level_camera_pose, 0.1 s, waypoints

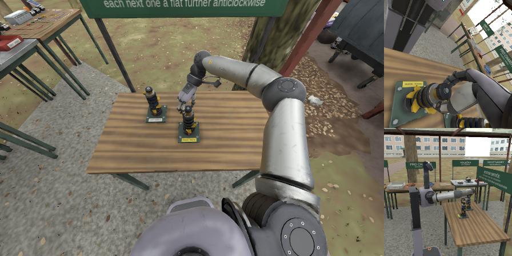R -19 437 391, 0 100 1, -71 1 -70, 42, tips 13 11 104, 21 66 105, 5 65 105, -8 36 48. Base. Head -11 57. Camera 627, 0 84 55, 100 0 0
R495609348500600501429501430042t500500500i500500500m500500500r500500500 B500500500 E500500

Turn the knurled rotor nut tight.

R495609348500600500528500404045t500499500i500503500m500502500r500499506 B499500500
